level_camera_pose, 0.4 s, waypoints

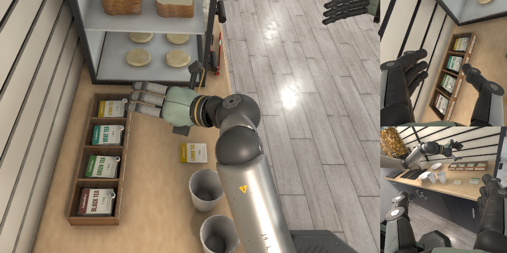R 432 424 663, -78 17 -60, -56 23 80, 126, tips 0 -75 145, 23 74 147, 0 74 147, -23 74 147. L -63 518 451, -73 46 49, 64 72 27, 63, tips 0 43 145, 23 -37 147, 0 -37 147, -23 -37 147. Camera 1630, 5 80 60, 100 -6 0
R608606416422517440444523580126t500500500i500500500m500500500r500500500 L484630363427546549564572527063t500500500i500500500m500500500r500500500

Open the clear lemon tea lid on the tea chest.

R608606416422517440444522580126 L479647379420553527557582507056t500495500i500503500m500503500r500503500
